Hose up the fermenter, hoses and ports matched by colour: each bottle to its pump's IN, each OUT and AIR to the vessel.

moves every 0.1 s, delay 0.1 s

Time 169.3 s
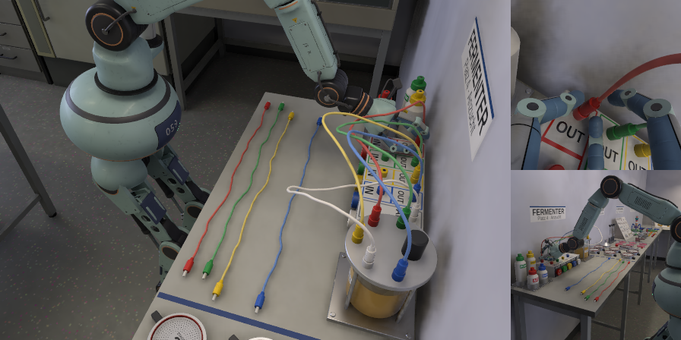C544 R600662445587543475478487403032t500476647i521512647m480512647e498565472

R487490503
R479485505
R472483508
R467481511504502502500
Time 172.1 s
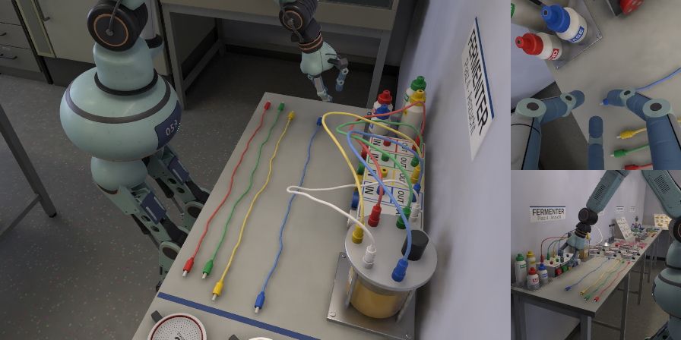C544 R550656489540591508410540485031t500476647i521511647m480512647e471531485

R492515512510511511500
R494518510509511511500
R495520508509511511500
R496522506508510510500
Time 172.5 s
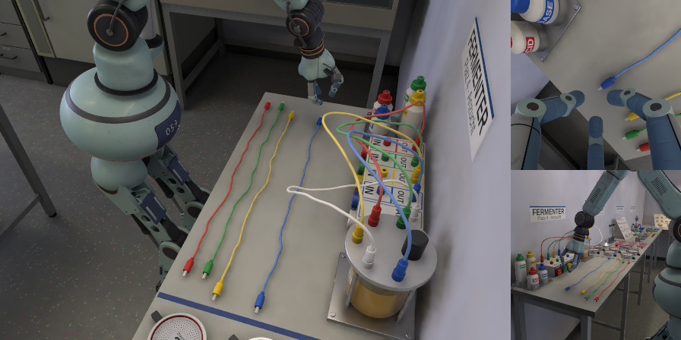C544 R547663494527595516404526506031t500476647i521511647m480512647e476534485

R497522503506508509500
R499520501504505505500
R499518500
R500510500
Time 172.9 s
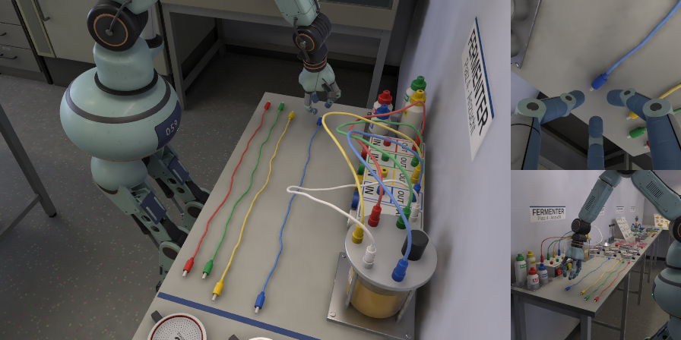C544 R546672496518596522403515518031t500476647i521511647m480512647e483541484

R500504500500500500500
R500500500
hold
R500500500
R500505500500501500500
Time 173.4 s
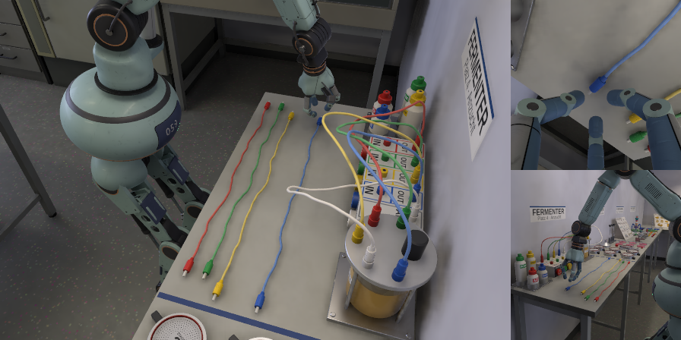C544 R546674496518596522403515518031t500476647i521511647m480512647e484543484

R500510501500502500500
R500515502500504500500
R501518502500505500500
R501516501499504500500
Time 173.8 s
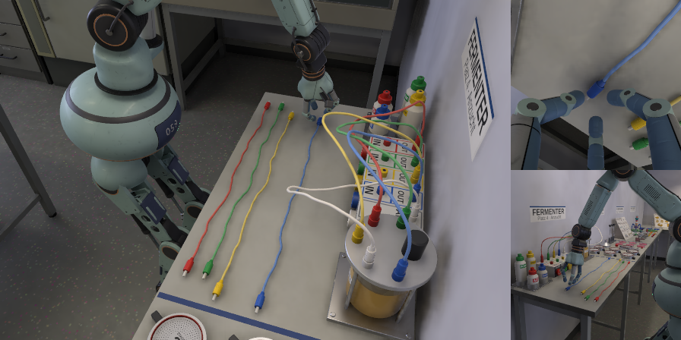C544 R546678496519596521404514522031t500476647i521511647m480512647e487545484

R500512500
R500507500
hold
hold
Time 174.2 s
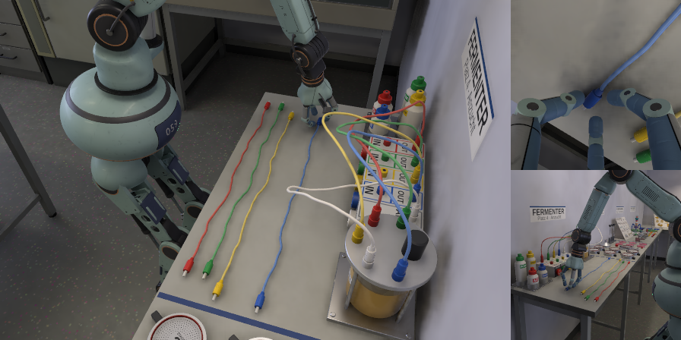C544 R546683496520596520404515525031t500476647i521511647m480512647e490548484

hold
R499507500t500505500i495498500m505497500
R499514500
R500515499t500505500i495498500
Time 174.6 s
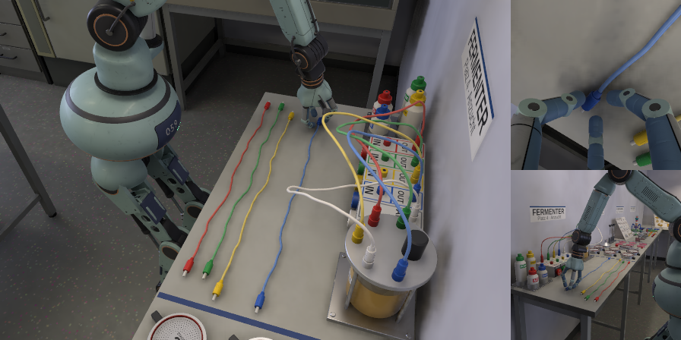C544 R546685496520596520404515525026t500479647i518510646m482511647e490549484

R500514500t500505500i498499502m505497500
R501511501t500501500i504502504m505497500
Ri507504504
R501511501t500500499
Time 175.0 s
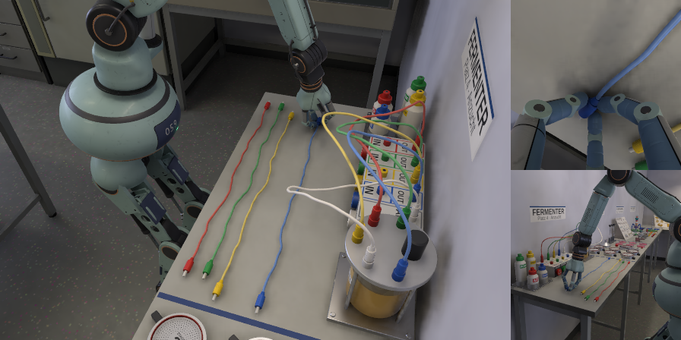C544 R545687496520596520404515524015t500481647i509505643m485507646e492551484

Rt500506498i501500502m505499498
Rt500512495i495497498m511496494
Rt500517493i488493494m517493490
Rt500517492i489492493m517492490
